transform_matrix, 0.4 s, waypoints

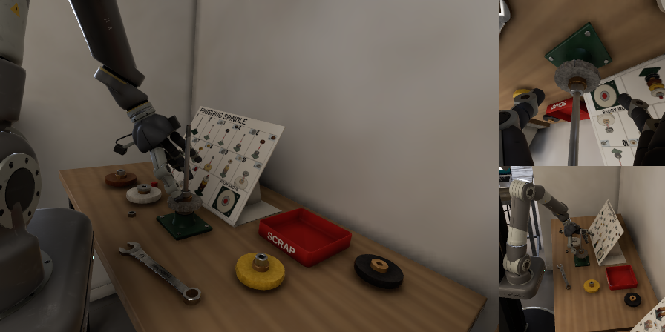R 349 352 117, 49 -20 -85, 39 92 1, 118, tips 0 -72 176, 30 124 157, 0 70 178, -30 124 157. Camera 199 -324 374, 42 86 -28, 91 -41 11
matrix: -0.780 0.390 0.489 0.349 0.334 0.921 -0.200 0.352 -0.528 0.007 -0.849 0.117; gripper: 0.118; thumb: 0.000 -0.072 0.176; index: 0.030 0.124 0.157; middle: 0.000 0.070 0.178; ring: -0.030 0.124 0.157

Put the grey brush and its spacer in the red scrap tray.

matrix: -0.775 0.389 0.498 0.352 0.326 0.921 -0.214 0.344 -0.542 -0.003 -0.840 0.075
